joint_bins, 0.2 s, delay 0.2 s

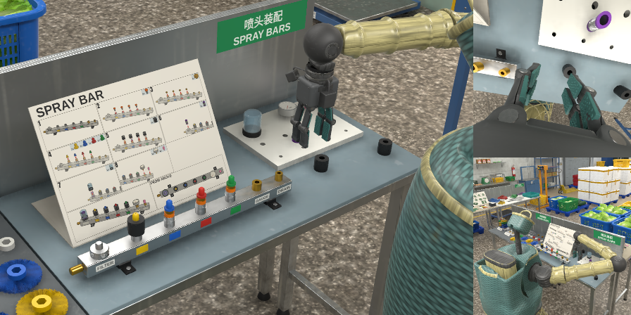R joints 107 57 85 125 -78 -92 82, 588 -204 118, 1 0 -100, -24 -97 -1, 52. Torso joints 506. Base. Camera -344 1092 1050, 56 -63 -54, -72 -69 4

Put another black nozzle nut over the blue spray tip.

125 132 124 130 122 132 124 119 128 128 128 128
